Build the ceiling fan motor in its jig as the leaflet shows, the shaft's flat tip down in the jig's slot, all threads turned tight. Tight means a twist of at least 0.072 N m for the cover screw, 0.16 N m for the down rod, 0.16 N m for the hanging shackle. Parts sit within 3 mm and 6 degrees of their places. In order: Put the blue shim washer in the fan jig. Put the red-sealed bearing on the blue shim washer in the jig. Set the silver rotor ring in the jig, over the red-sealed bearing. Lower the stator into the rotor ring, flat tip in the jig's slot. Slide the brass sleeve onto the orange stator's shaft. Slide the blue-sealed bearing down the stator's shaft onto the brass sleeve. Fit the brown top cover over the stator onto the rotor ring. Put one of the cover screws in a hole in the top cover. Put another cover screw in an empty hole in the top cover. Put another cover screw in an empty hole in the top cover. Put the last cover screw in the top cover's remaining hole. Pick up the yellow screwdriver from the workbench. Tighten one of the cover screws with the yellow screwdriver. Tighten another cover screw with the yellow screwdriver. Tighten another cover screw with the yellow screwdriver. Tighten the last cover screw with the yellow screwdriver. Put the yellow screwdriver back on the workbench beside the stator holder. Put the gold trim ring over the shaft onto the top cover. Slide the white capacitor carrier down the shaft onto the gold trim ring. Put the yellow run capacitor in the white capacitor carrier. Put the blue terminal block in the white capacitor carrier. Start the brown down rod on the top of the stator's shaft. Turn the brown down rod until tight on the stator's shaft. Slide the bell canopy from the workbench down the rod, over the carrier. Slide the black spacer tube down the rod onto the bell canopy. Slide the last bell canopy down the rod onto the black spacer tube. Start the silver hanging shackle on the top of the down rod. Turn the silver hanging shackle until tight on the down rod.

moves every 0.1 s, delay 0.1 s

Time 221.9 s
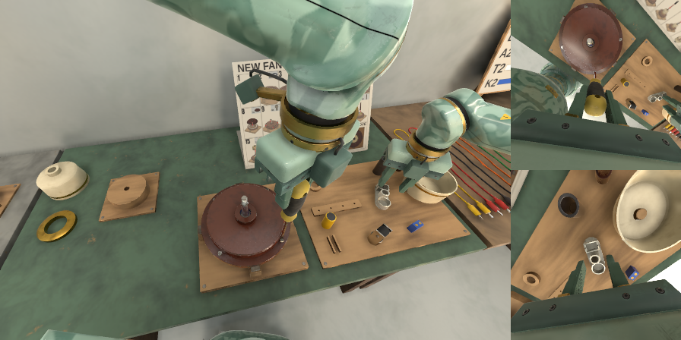C551 R586612328500600500592500462039e624545268 L513567294499600503574499568031e444493297 E506550

L499500499500445500500
L500500499500446500500e505491491
L500500499500446500500e501500500
L500501499500446500500e499502502
L500500499500445500500e499501501
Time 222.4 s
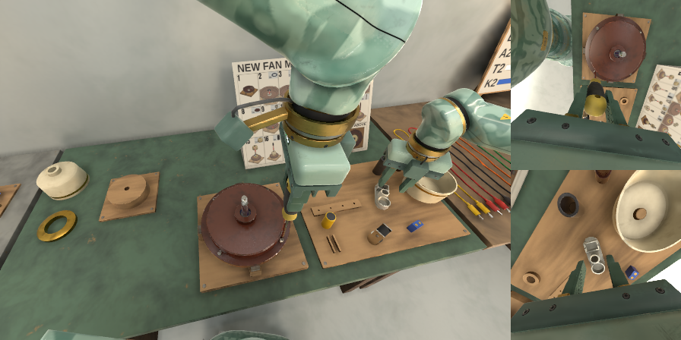C551 R586612328500600500592500462039e624545268 L513567294497600500484499599031e447486291 E506550

L500500498501445500500e499500500
L500500499501445500500e498500500
L500501499500446500500e497502502
L500501499500446500500e496503503
L500500499500445500500e497501502
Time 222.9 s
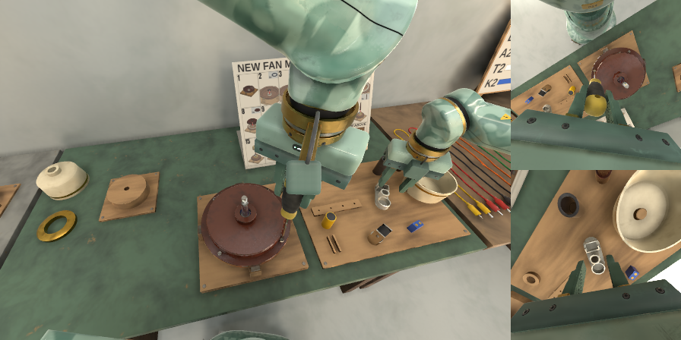C551 R586612328500600500592500462039e624545268 L513567293499600498409500541031e447487292 E506550

L500500499500445500500e497497498
L500501499501445500500e499496496
L501501499501449500500
L501500500500467500500
L500500500500487500500
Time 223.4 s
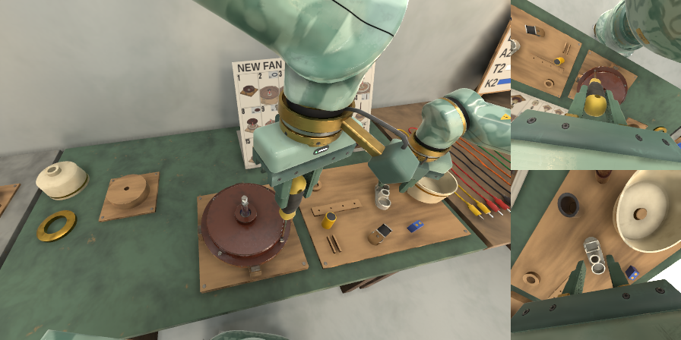C551 R586612328500600500592500462039e624545267 L513567293501600497414500448031e446485290 E506550

hold
hold
L499503499
L499505498
L500506498
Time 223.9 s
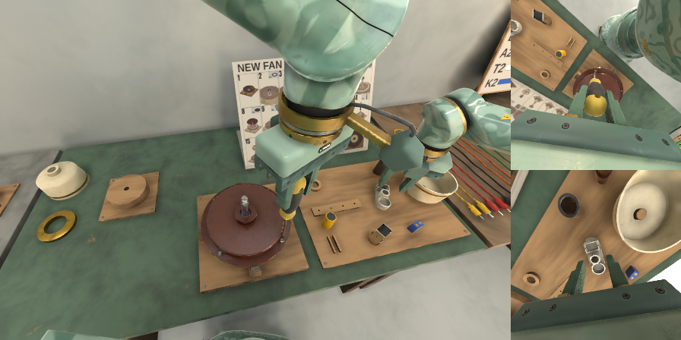C551 R586612328500600500592500462039e624545267 L513567293502600497421500439031e447484289 E506550

L500505499500503500500
L499504500500522500500
L499503500500542500500
L499503500500553500500
L499503500500555500500
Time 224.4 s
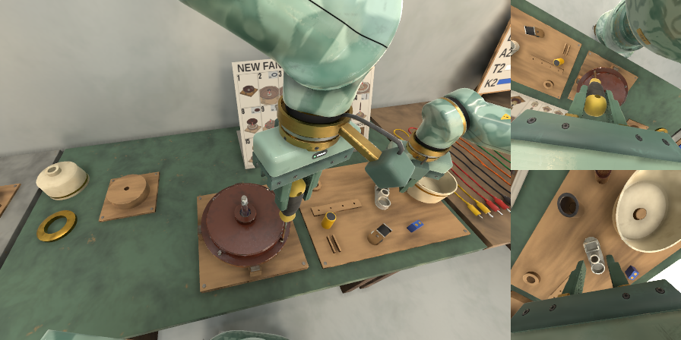C551 R586612328500600500592500462039e624545268 L513568293500600497404500474031e445491295 E506550

L499503500500556500500
L499503500500556500500
L499503500499556500500
L499503500499556500500
L499503500499556500500
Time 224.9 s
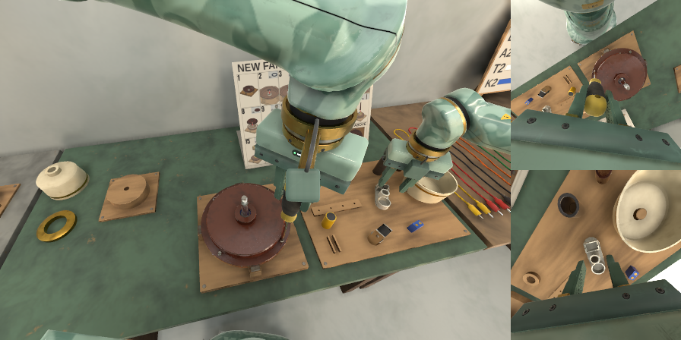C551 R586612328500600500592500462039e624545267 L513568293498600498419499558031e444501302 E506550

L499503500500555500500e501529513
L499503500500555500500
L500503501499556500500
L500503501499556500500
L500503500500556500500e504531508
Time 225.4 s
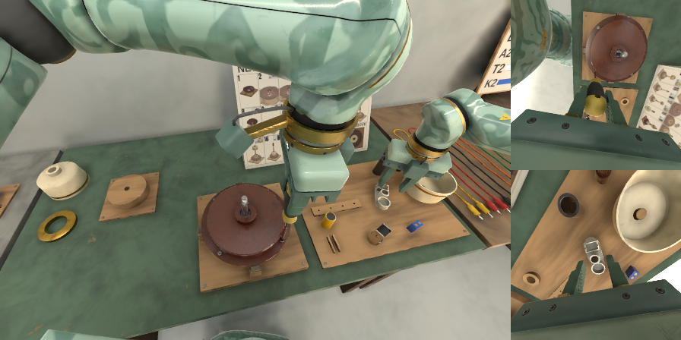C551 R586612328500600500592500462039e624545268 L513569293497600501504499600031e444515309 E506550

L500503499500555500500
L500503499500555500500
L500503500499555500500
L500503499499556500500e505530503
L500503499499556500500e503524502
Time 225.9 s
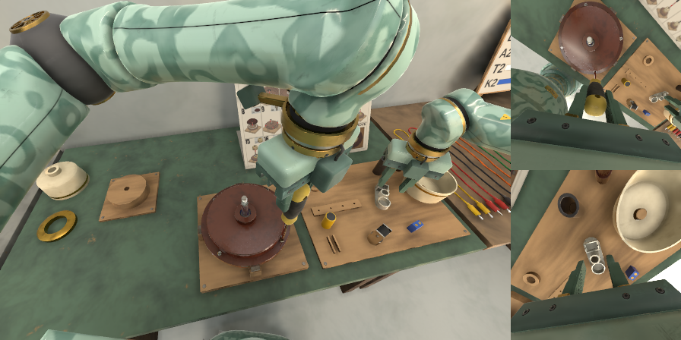C551 R586612328500600500592500462039e623545268 L513569294499600503585499552031e446529312 E506550

L500503499499555500500e500513501
L500503499499555500500e498506501
L500503498499555500500e498507501
L500504498499556500500e499506500
L500504498499556500500e498504500
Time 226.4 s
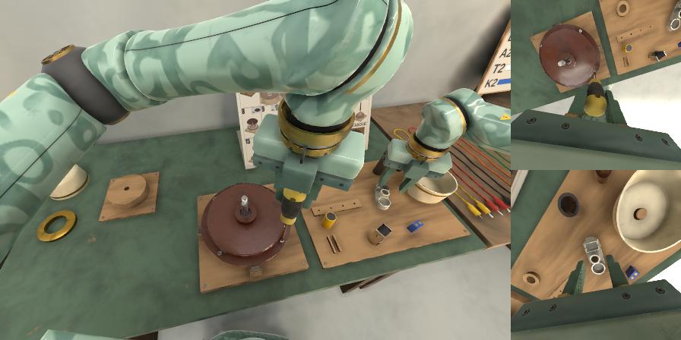C551 R586612328500600500592500462039e624545268 L513569294502600503591499458031e447536312 E506550

L499504498499555500500e498503500
L499504499499555501500e498503501
L499504499499555501500e500502500
L499504499500555501500e500501500
L498504499500555501500e500500500
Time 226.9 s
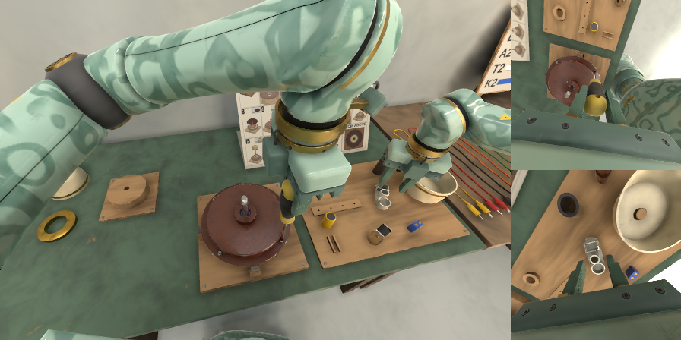C551 R586612328500600500592500462039e623545268 L513569293504600500504499400031e446538312 E506550

L498504499500555501500e502504500
L498504500500556501500
L499504500500552501500
L499504500500533500500
L499504499500514500500
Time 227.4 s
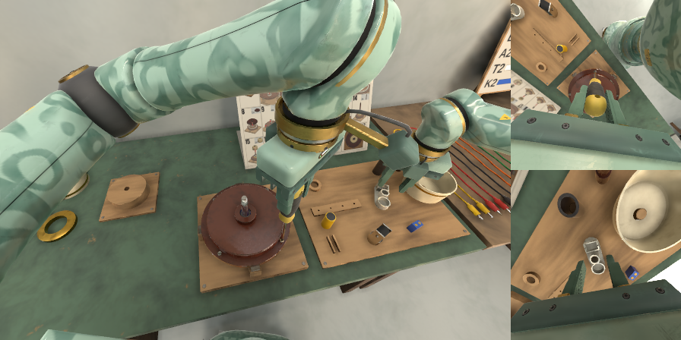C551 R586612328500600500592500462039e623545268 L513569293502600497426499432031e447542312 E506550

hold
hold
L500500500
L500496500500496501500
L500496499500478501500
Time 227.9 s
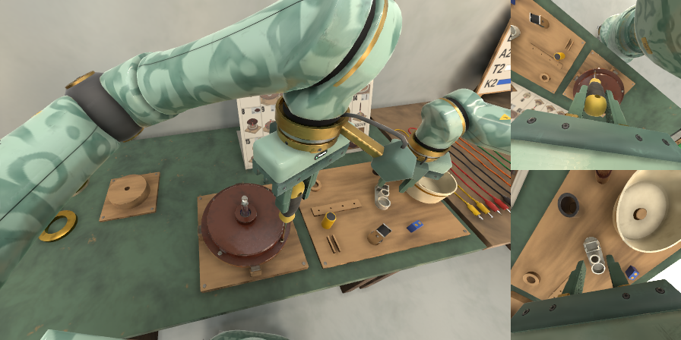C551 R586612328500600500592500462039e624545268 L513569293502600497419500442031e448543312 E506550

L500498499501458500500
L500500499501447500500e493478500
L500500500500445500500
L500500500500445500500
L500500501501445500500
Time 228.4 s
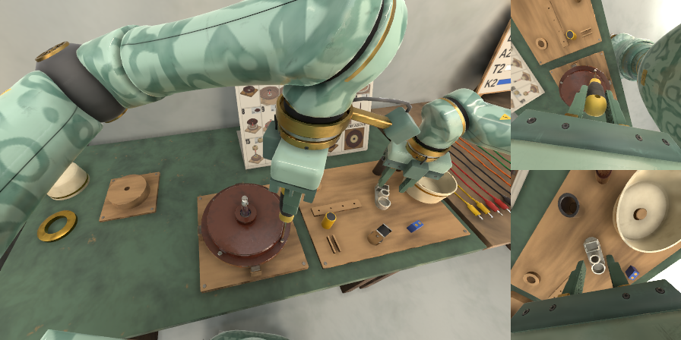C551 R586612328500600500592500462039e624545268 L513568293502600499476499403031e445533312 E506550

L500500501501445500500
L500501500500445500500
L500501500500445500500
L499500500501445500500e498474493
L499500500501446500500
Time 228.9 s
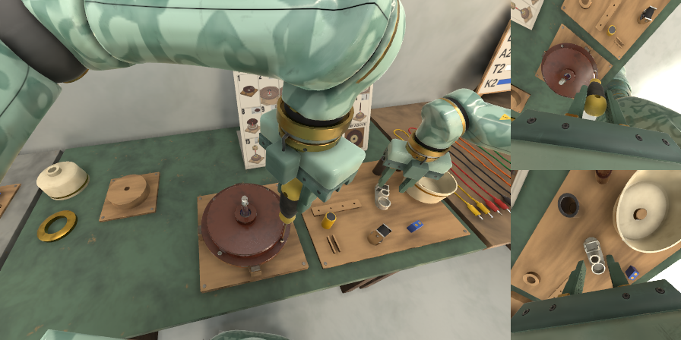C551 R586612328500600500592500462039e624545268 L513568293502600501568499427031e442518309 E506550

L499501500501446500500
L500501500500445500500
L499500500500445500500
L499500500500445500500
L499500500501448500500
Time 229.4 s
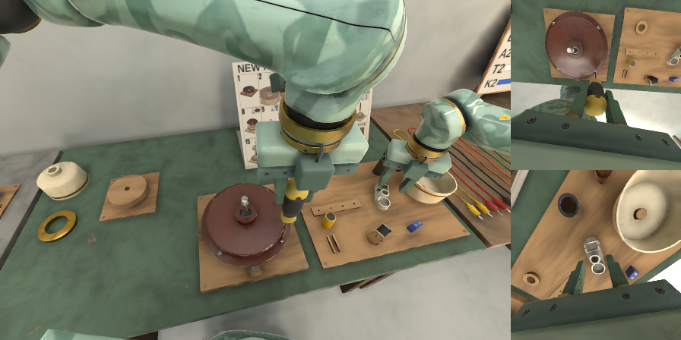C551 R586613328500600500592500462039e623545268 L513568294500600503599499516031e443505304 E506550

L500500500501467500500
hold
L499501499
L499501499500500500500
hold
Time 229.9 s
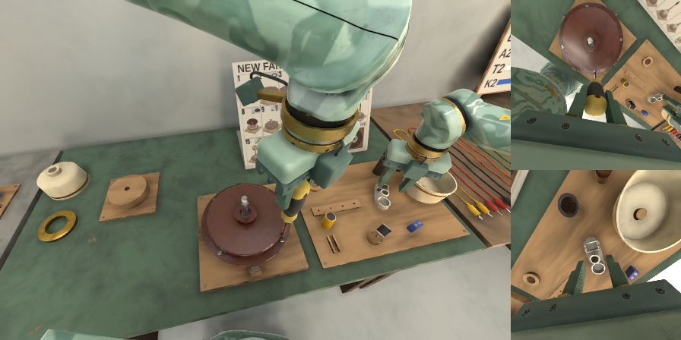C551 R586612328500600500592500462039e624545268 L513568294499600503579499561031e444497300 E506550

hold
L500503499
L500505499
L500506499
L500505500500503501500e501500500
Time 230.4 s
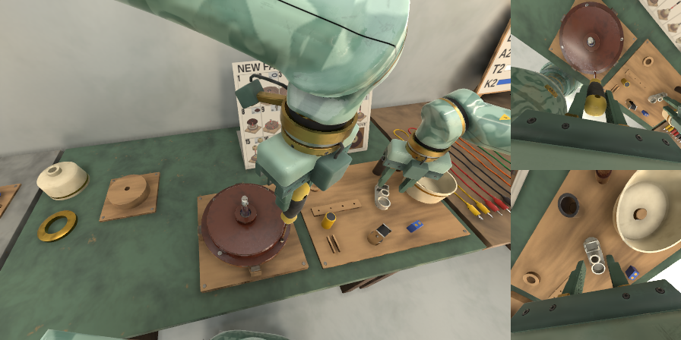C551 R586612328500600500592500462039e624545268 L513569293499600503579499561031e444498301 E506550

L500504500500520501500e500507504
L500504499500539500500e496517510
L499504499499549500500
L499504500499551500500
L500504499499552500500
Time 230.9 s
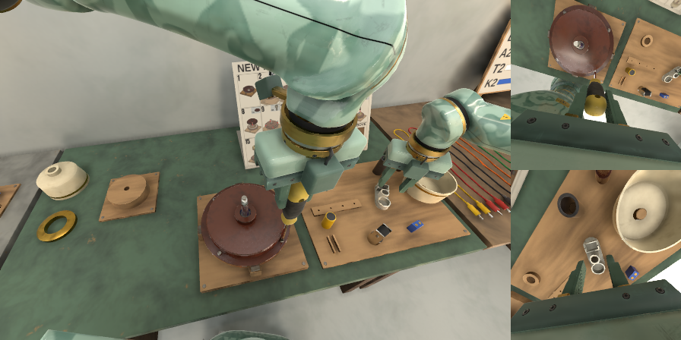C551 R586612328500600500592500462039e624545268 L513569293500600503598499522031e443503304 E506550

L500504499500549500500
L499504499500532500500
L499504499500514500500
hold
hold
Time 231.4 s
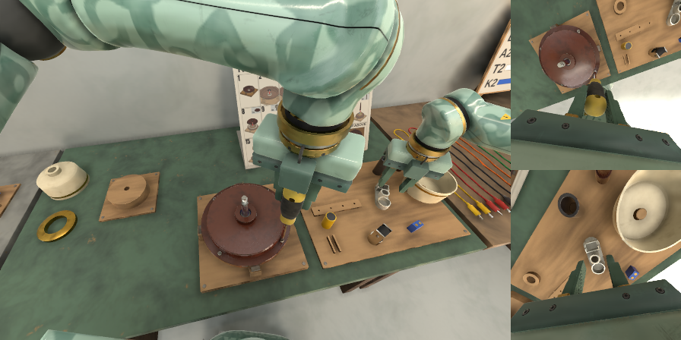C551 R586612328500600500592500462039e624545268 L513569293502600503592499462031e442513308 E506550

L500504500500500501500
L499502500500496500500
L499493500500487500500
L499482500500477500500
L500474499501463501500
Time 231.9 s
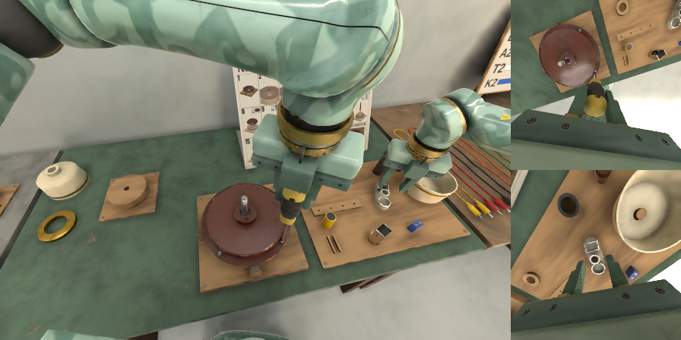C551 R586612328500600500592500462039e624545267 L513568293502600503595499469031e442511307 E506550

L500473499501452501500
L499474500501447500500
L499474501500446500500
L498475503500445500500
L498476506501445500500e500475478
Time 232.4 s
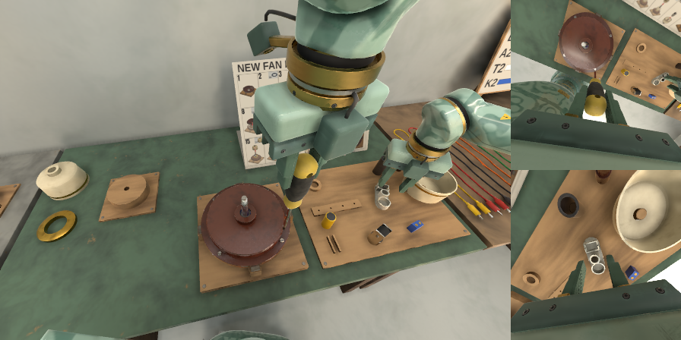C551 R586612328500600500592500462039e624545267 L513554293499600503587499549031e442491296 E506550

L497481512501446500500e498488489
L495488519501446500500e497500500
L494495523500446500500e496508508
L494499525500446500500e496511510
L494500525501445500500e496510509
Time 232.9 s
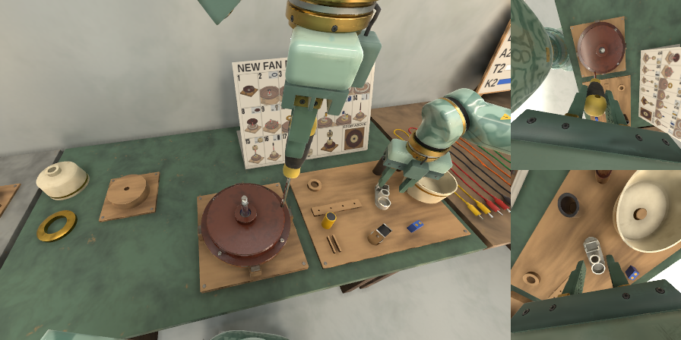C551 R586612328500600500592500462039e624545267 L511545301497600501508499600031e441486292 E506550

L493501524501445501500e497509508
L494501524501446500500e497508507
L494503525501446500500e497507506
L494506525501445500500e498505504
L494509523501445500500e498504503
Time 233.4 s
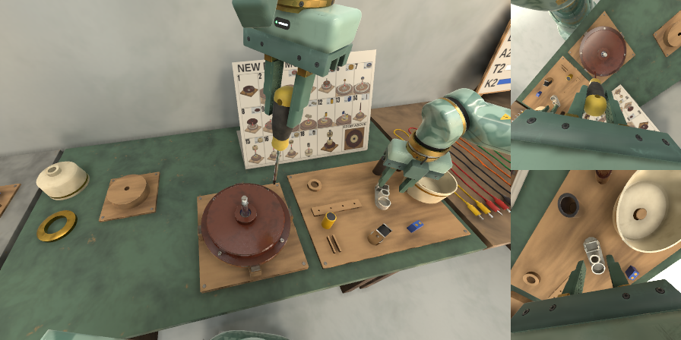C551 R586612328500600500592500462039e624545267 L507546316498600498416499554031e440492296 E506550

L495513520501446500500e498505504
L496517518501446500500e497508506
L497522513501445500500e497510507
L498525509501446500500e498506504
L499526505501446500500
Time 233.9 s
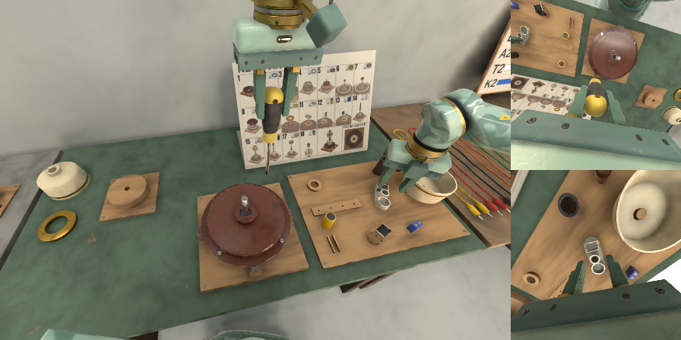C551 R586612328500600500592500462039e624545268 L505553325500600497405499468031e439495299 E506550

L499524502501449500500
L499516500500467500500
L500506500500487499500
hold
hold
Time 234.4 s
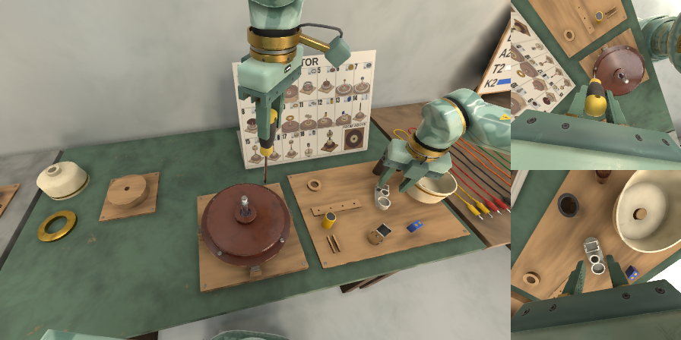C551 R586612328500600500592500462039e624545268 L505563326502600498447499415031e440494298 E506550

hold
hold
L502507496
L504514494500500501500
L503516495
L501513498
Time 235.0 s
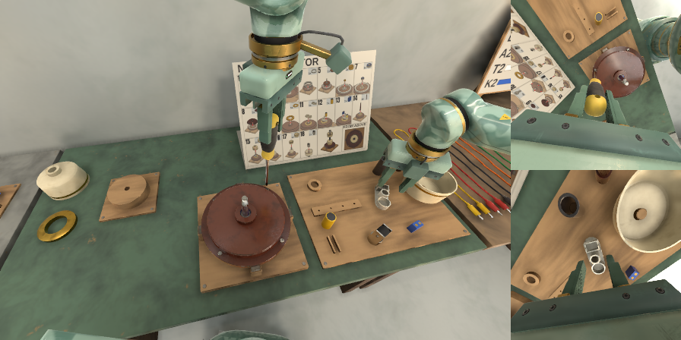C551 R586612328500600500592500462039e624545268 L506565325502600498447499415031e441495298 E506550

L499508499
hold
hold
hold
L500504499500522500500
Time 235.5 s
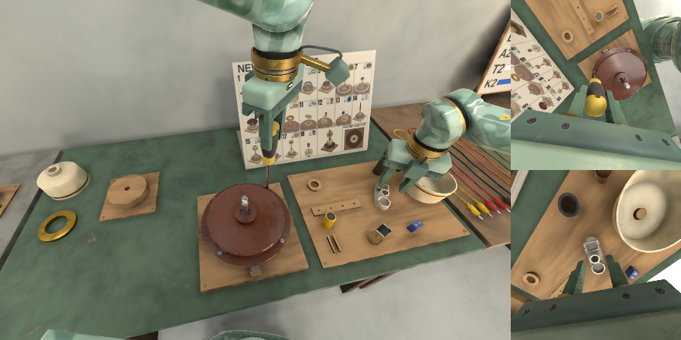C551 R586612328500600500592500462039e624545268 L506568325502600498447500415031e441496299 E506550

L499504499500544500500
L499504500499555500500
L499504500499555500500
L499504499499555500500
L499504499499556500500
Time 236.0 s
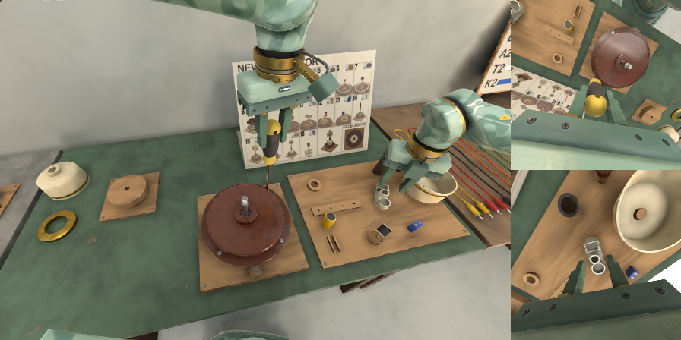C551 R586612328500600500592500462039e624545268 L506568325500600497405499468031e439503304 E506550

L499504500499556500500
L499503500499555500500
L499503500499555499500
L500503500499556499500
L500503500499556500500
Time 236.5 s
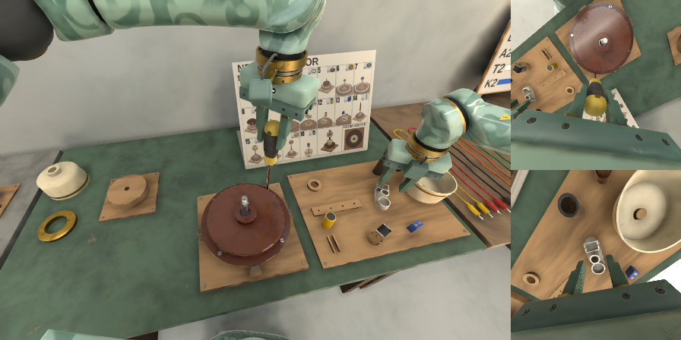C551 R586612328500600500592500462039e624545268 L506568325497600499428499569031e437516309 E506550

L500502500499555500500
L500502500499555499500
L500502500499555499500e500525505
L501502499499556499500
L501502499500556499500
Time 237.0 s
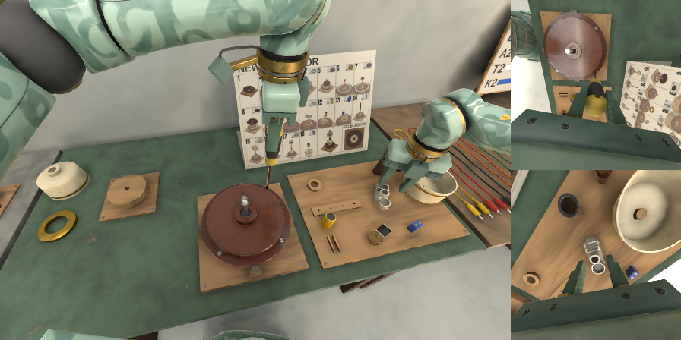C551 R586612328500600500592500462039e624545268 L506568325497600501508499600031e438525311 E506550

L501502499499555499500e502527503
L501502500499555499500e501523502
L501502500499555499500e500513501
L501502499499555499500e499509501
L501502499499555499500e497507500
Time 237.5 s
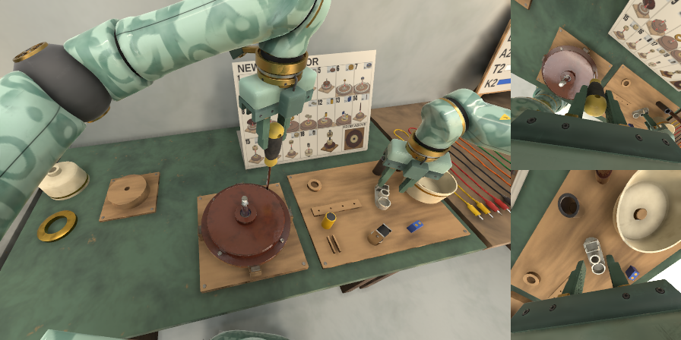C551 R586612328500600500592500462039e624545268 L506569326498600503588500548031e439535312 E506550

L501502499499555499500e497504500
L501502499499555499500e497504500
L501502498499555499500e498505500
L501502499499555499500e499503500
L501502498499555499500e498502500
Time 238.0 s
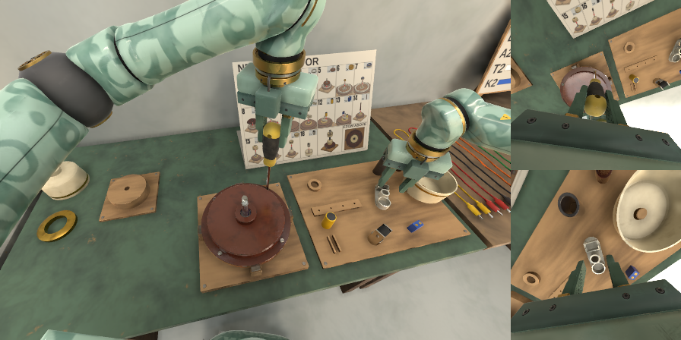C551 R586612328500600500592500462039e624545268 L506568325501600503588500453031e438538313 E506550

L501502498499555499500e499503500
L501502498499555499500e500502500
L501502499499555499500e500501500
L500502498499555499500
L500502498499554499500
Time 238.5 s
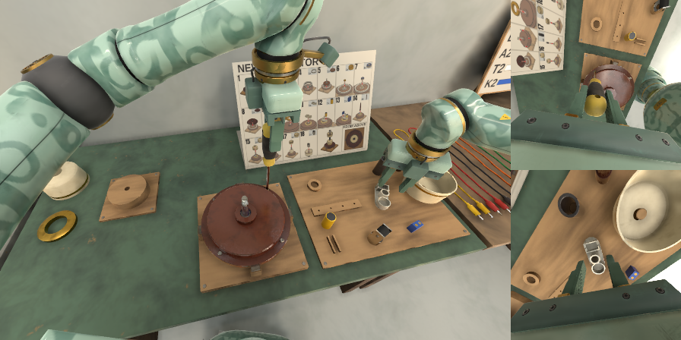C551 R586612328500600500592500462039e624545268 L506569325502600500509500400031e439538313 E506550

L500501499499551499500
L500501499499533499500
hold
L501501499500502499500
hold
